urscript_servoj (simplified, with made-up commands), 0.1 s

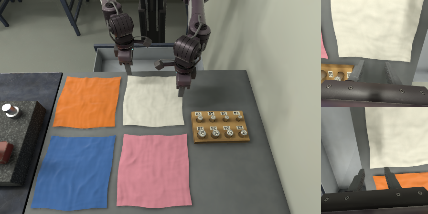R joints 1 -1 -23 98 -8 -98 -61, 428 -57 977, 3 1 -100, 100 4 3, 47. L joints 17 -4 0 81 -29 -99 -58, 530 159 987, 0 0 -100, -100 -4 0, 48. Torso joints 946. Base. Camera 979 100 1626, -49 -2 -87, -5 100 1
right: servoj([0.0192, -0.0258, -0.4028, 1.7077, -0.1428, -1.7054, -1.0690])
right: rq_move(147)
left: servoj([0.3000, -0.0782, -0.0007, 1.4055, -0.5017, -1.7237, -1.0092])
left: rq_move(144)
set_torso([0.946])
set_base([0.000, 0.000, 0.0000])

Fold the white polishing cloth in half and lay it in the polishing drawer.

right: servoj([0.0988, -0.0598, -0.3686, 1.6159, -0.1508, -1.7077, -1.0919])
left: servoj([0.3015, -0.0777, -0.0005, 1.4028, -0.5015, -1.7228, -1.0096])
set_base([0.000, 0.000, -0.0001])
